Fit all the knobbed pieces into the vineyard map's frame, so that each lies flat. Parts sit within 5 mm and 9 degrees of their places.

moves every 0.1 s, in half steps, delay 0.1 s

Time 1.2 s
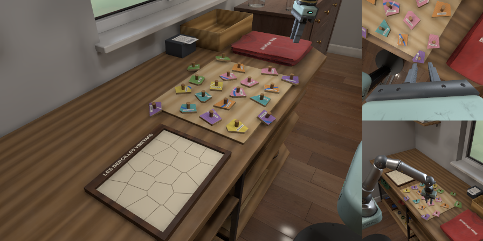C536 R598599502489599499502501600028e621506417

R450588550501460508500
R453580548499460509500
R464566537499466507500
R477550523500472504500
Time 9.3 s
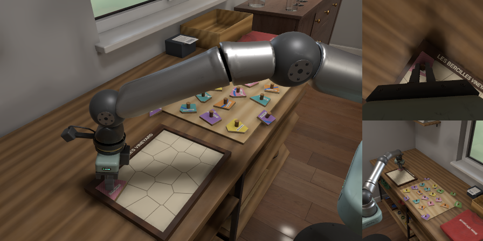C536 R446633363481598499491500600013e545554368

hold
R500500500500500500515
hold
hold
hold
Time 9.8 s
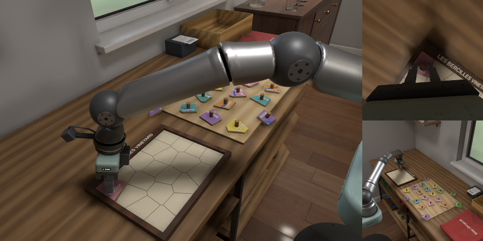C536 R446633363481598499491500600028e545554368

R500494500
R500480500500498500500
R504466505
R511460511499498498500
R530468524499496498500
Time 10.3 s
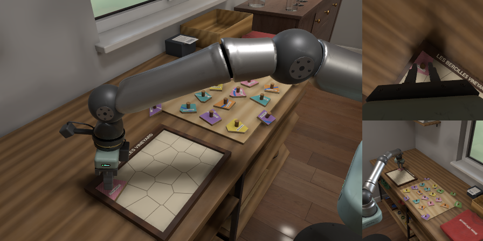C536 R446629363481598498490500600028e545552368

R554486544501494497500
R574494562502494499500
R589498571499494498500e557414532
R596498577499494498500
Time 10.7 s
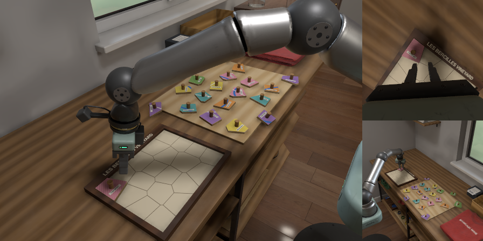C536 R457624372482598498487499599028e553538373

R597500580501496497500
R597502580500496496500
R597502578500494496500
R596500577501494497500
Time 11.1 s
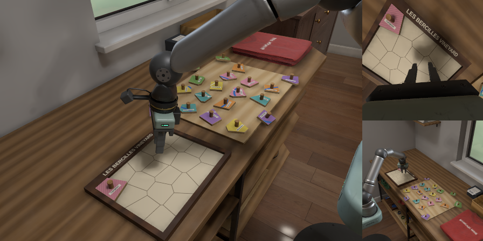C536 R478624390484599497483500599028e566522382

R598498576499494498500
R597500578499496498500
R597502578501496497500
R596500577500494496500
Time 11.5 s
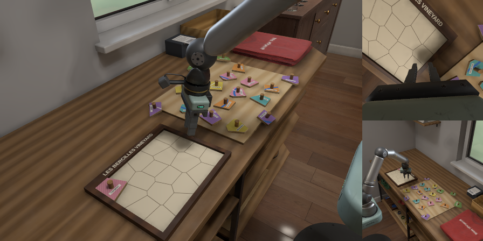C536 R502624409485599497478500598028e582511392

R597500578500494496500
R597500580501496497500
R595500579501496497500
R594500577501494497500
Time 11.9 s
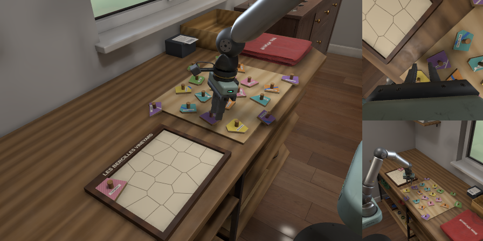C536 R521624424487599497475500597028e591508397

R596500577501494497500
R597500578501494497500
R595500579499494498500
R593500575499496498500
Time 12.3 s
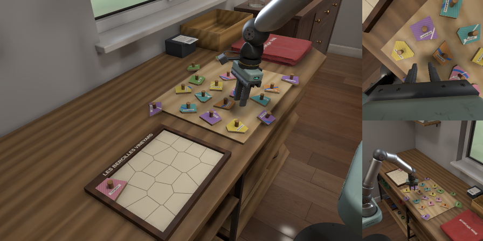C536 R542624442488599497470500595028e601505402

R587502572501496497500
R570504557501496497500
R547508539501496497500
R526510521
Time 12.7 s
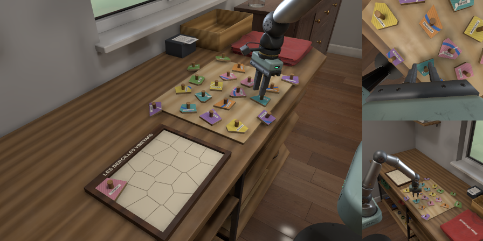C536 R561625457489599496467500594028e608505407

R510510509
R501508502e491502499
hold
hold
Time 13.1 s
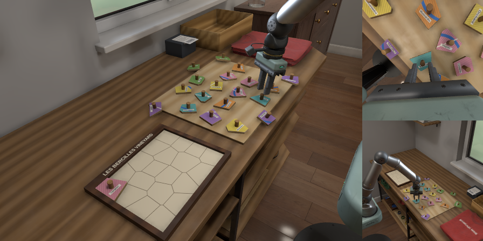C536 R564627460490599496466500594028e608505409

hold
hold
R500508500
R499518498
R499522498
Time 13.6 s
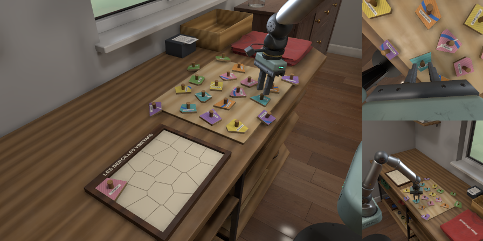C536 R564627460490599496466500594028e608506409

R499522498
R500518500
R500512500
hold
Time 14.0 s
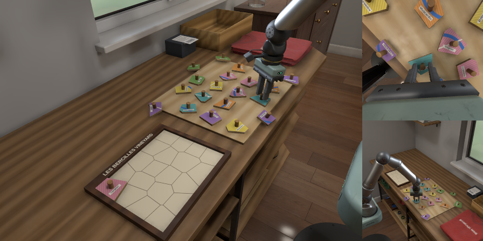C536 R564632459490599496466500594028e606507412

hold
R500500500500500500471
hold
hold
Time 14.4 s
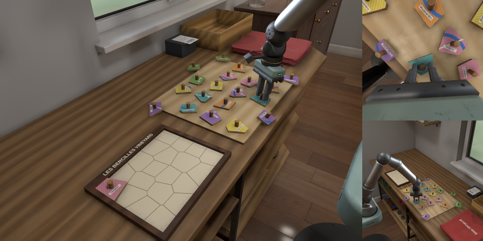C536 R564633459490599496466500594022e606507412

hold
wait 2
R500486500
R500470500500502500500
R494458496500508500500
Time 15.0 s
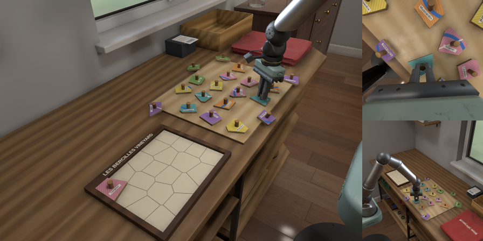C536 R564631459490599496466500594013e607506410

R485452489500514500500
R462462473500520500500
R440480456500524500500
R420492441500526500500
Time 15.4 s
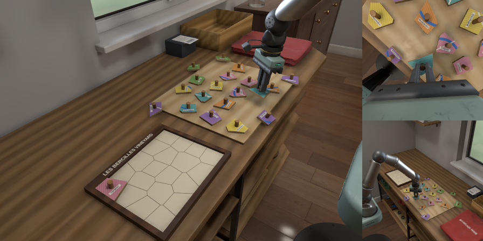C536 R560622456490599497476500597013e608504405

R408498433500526500500
R405500430500526500500
R404500428500528500500
R404500428500528500500
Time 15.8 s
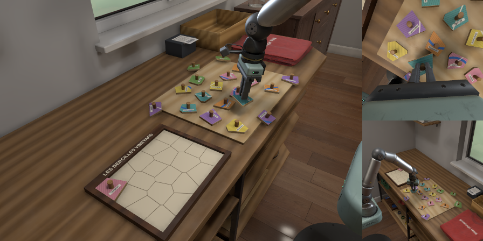C536 R541621442490600500496500600013e600504399

R404502428498526501500
R405500430499526503500
R405500430501526502500
R404500428500526500500
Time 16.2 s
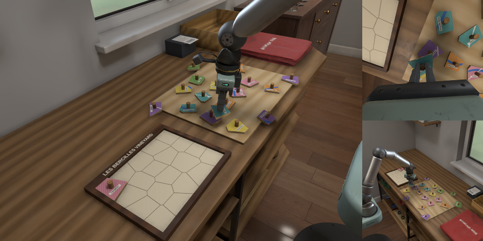C536 R517621424490599502519500598013e586509391

R404500428500528500500
R405500430500528500500
R405500430501526502500
R405500430501526502500e439544454
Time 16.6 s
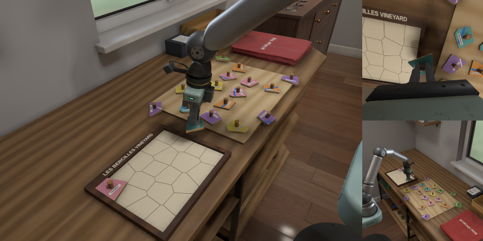C536 R498621410491600504536500593013e576514385

R404500428498526501500
R404500428498526501500
R406500432501526502500
R405500430501528502500
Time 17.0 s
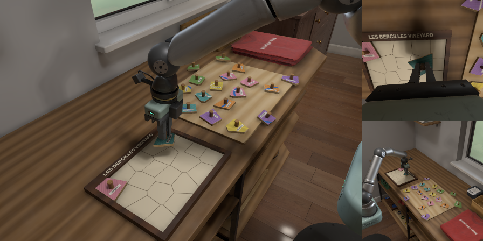C536 R477621395492600505554500584013e562526376

R407502431501526502500
R421506442501524502500
R437512455499524503500
R463522474498518501500
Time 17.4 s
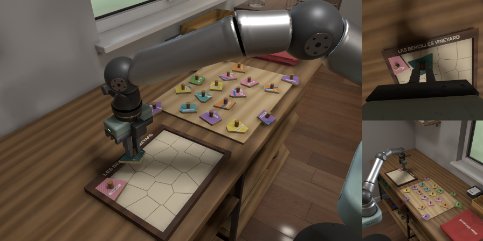C536 R457622380493599508570499571013e550544368

R485530489500510500500
R495526498
R497520499
R500512500
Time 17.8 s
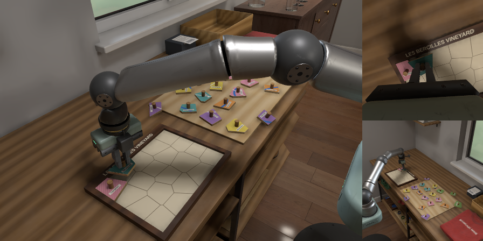C536 R452628376494599508576500564013e545553367

hold
hold
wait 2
R500502500
R500504500499502498500
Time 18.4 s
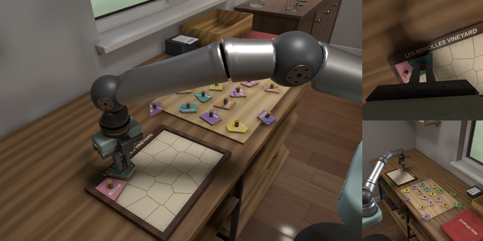C536 R452629376493599508576500565013e545554367

R500508500
R500510500
R497510497
R494510496
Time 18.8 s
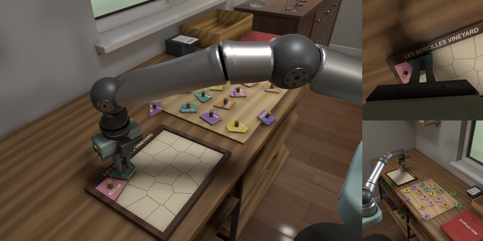C536 R452631376494600508577499564013e544555367

R495508498
R498506501
hold
hold
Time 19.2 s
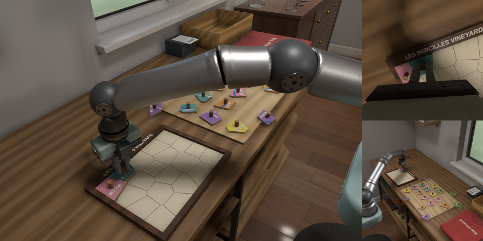C536 R451632376494600508577499564013e543557367

R500500500500500500515
hold
hold
hold
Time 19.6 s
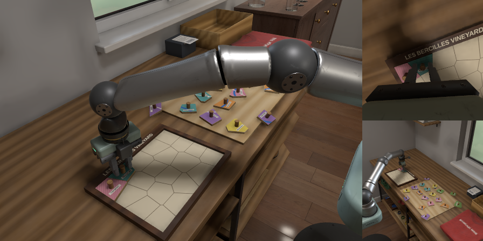C536 R451633376494600508577499564028e543557367

R500498500
R500486500
R501472502
R504464509
R509464522
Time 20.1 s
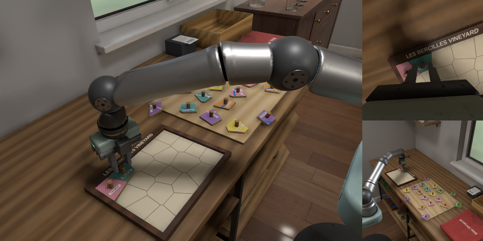C536 R451628376494600508577499564028e544556367

R521476550498500501500
R535492576
R544498599
R548500608499498498500
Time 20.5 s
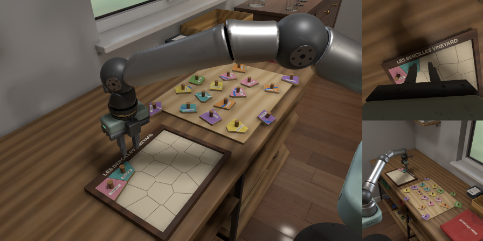C536 R457624389494600507577500564028e547547372

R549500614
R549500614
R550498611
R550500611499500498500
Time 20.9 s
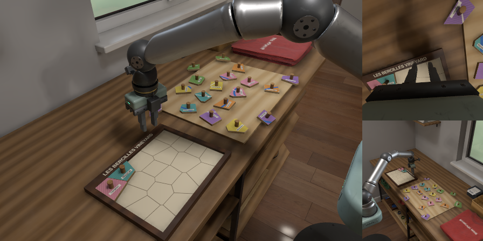C536 R468624414494600506576500565028e553539383

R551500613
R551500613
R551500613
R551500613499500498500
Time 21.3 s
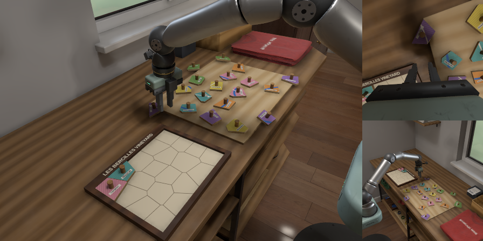C536 R479624439495600506576500565028e558536395

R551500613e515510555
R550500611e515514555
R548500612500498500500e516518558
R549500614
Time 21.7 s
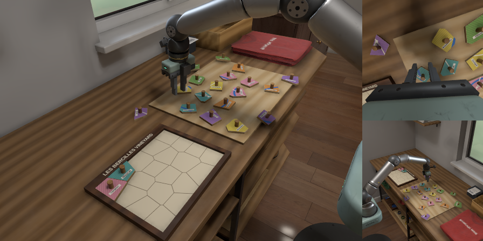C536 R490624464496600505576500565028e562537408

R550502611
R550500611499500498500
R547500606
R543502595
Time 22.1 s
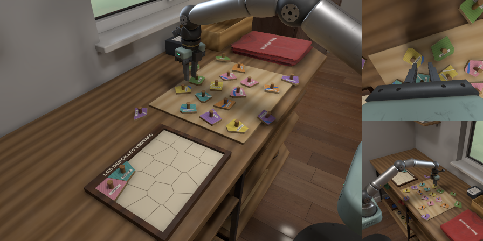C536 R501624489497600504576500565028e565544422

R530506570500500500500
R518512542
R508512518
R502508506
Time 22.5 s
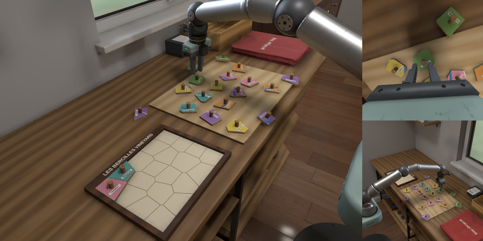C536 R507626502497600504576500566028e568553433

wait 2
R500500500
hold
R500502500
R500510500
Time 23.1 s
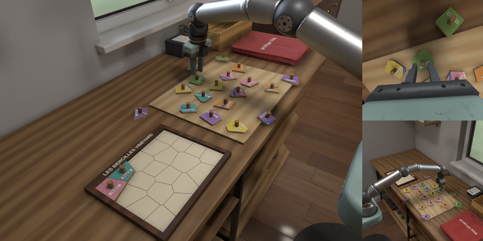C536 R507627503497600504576500566028e568554433

R500518500
R500522500
R500522500
R500516500
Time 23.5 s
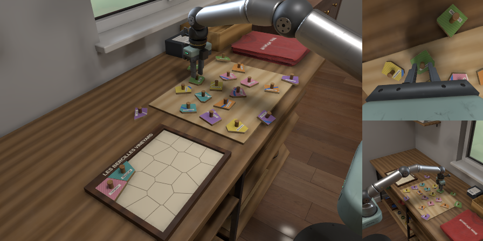C536 R508631503497600504576500565028e568555433

R500510500
hold
hold
R500500500500500500472
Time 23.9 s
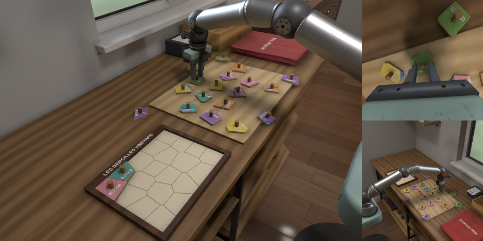C536 R507633503497600504576500566028e568556434

hold
hold
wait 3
R500486500
R499470498
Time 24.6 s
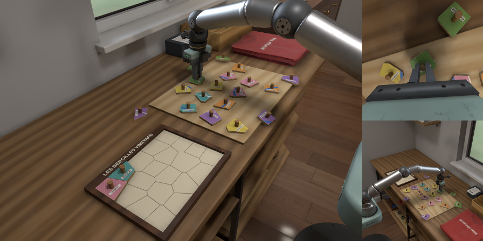C536 R508633503497600504576500566013e568556434

R497456493500502500500
R493452483500504500500
R484464457500504500500
R473478431500506500500
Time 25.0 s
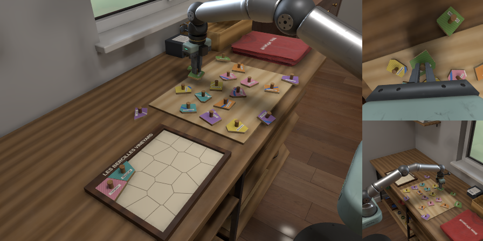C536 R507624501497600504577500564013e568552432

R464492411499506498500
R460498397499506498500
R457500390500506500500
R457498390500508500500
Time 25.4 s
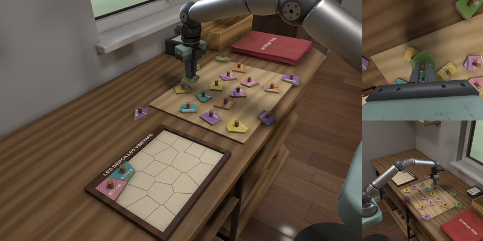C536 R499622482497600504579500561013e565542420

R458500392498508501500
R457500390498506501500
R457500390500506500500
R455500391500506500500
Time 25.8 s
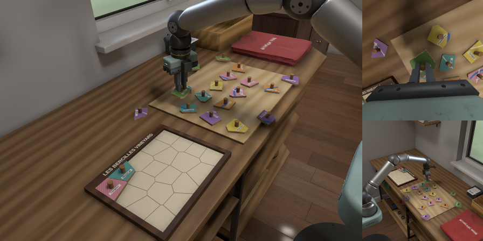C536 R490621458497600504583500557013e562535406

R456500393500506500500
R458500392500506500500
R458500392498506501500e481502441
R458500392498506501500
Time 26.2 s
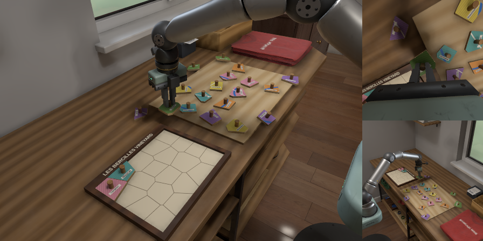C536 R480622434497600505585500552013e559533393

R457500390500506500500
R458500392500506500500
R456500393500508500500
R458502396500508500500
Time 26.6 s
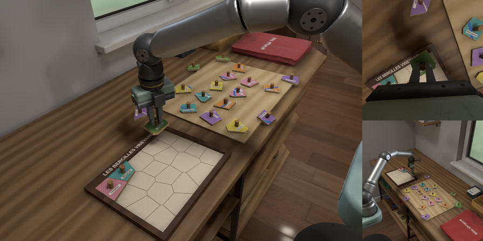C536 R471621410497600505588500548013e555536381

R464506411500506500500
R475512432500504500500
R485522461498504501500
R493530483
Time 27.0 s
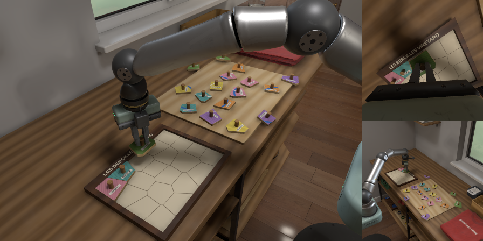C536 R463623390498600505590500544013e551541372

R498528496
R499522498
R500512500
hold
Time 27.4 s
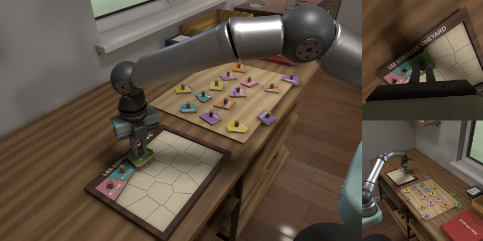C536 R462629388498600504590500543013e549544371

hold
hold
hold
R500500500502502499500
R500504500
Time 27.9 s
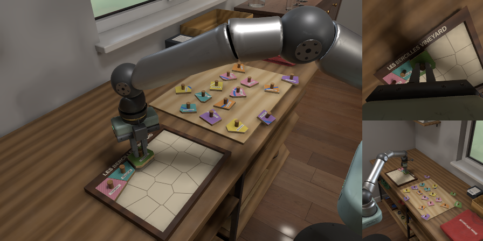C536 R462629388498600504590500543013e549544371

R502508499
R500512500
R496512500
R494510501
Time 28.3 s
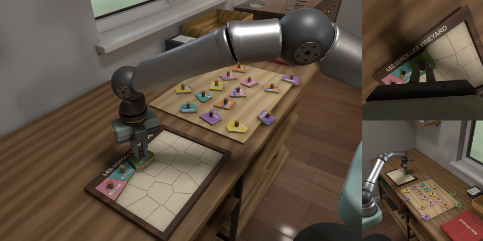C536 R462631388498600505591500542013e549545371

R496508500
hold
R500502500
hold
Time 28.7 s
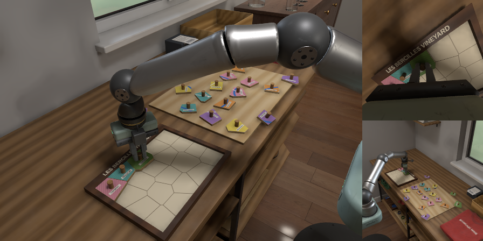C536 R462633388498600505591500542013e548547371

hold
R500500500500500500515
hold
hold
hold
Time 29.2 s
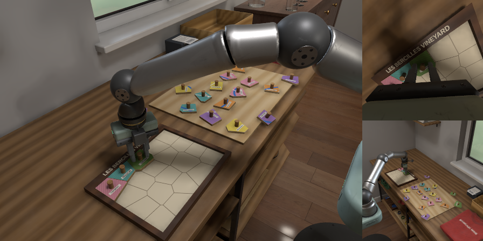C536 R461633388498600505591500542028e548547371

R500498500
R500486500
R501472502
R507464506
R517464514
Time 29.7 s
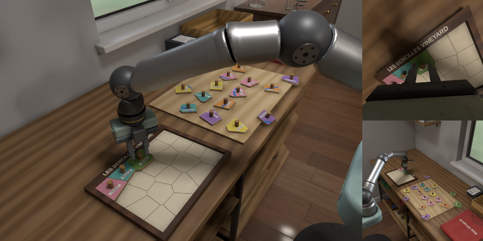C536 R462630388498600505591500542028e548545371

R535476531497498499500
R555492548
R570500562
R578498567499498498500
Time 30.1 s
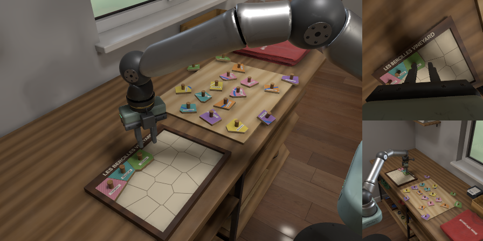C536 R469625394498600504590500543028e554536374

R581500572
R580500570497498499500
R580500570
R581500572
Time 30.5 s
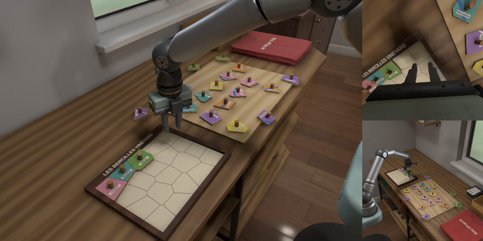C536 R487625410499600503590500544028e563525380

R581500572499500498500
R580500570497498497500
R576500565
R566500559
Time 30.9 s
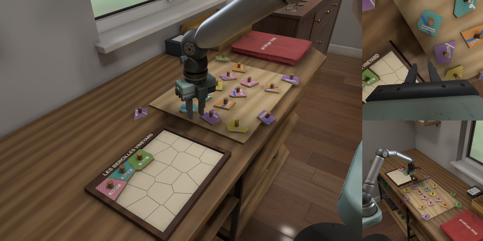C536 R505625425499600501589500545028e572518388

R549506544
R531510526499498498500
R514510512
R503510503
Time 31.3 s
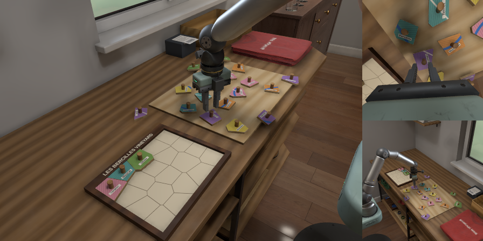C536 R516626435500600500589500546028e577515392

hold
hold
hold
R500508500
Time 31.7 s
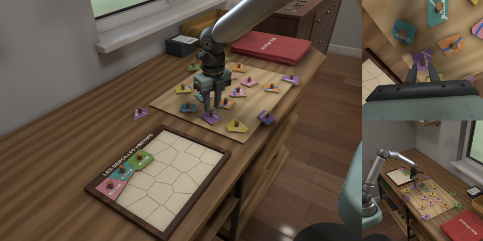C536 R516627436500600500589500546028e576516393

R498518501
R498524501
R500522500
R500516500
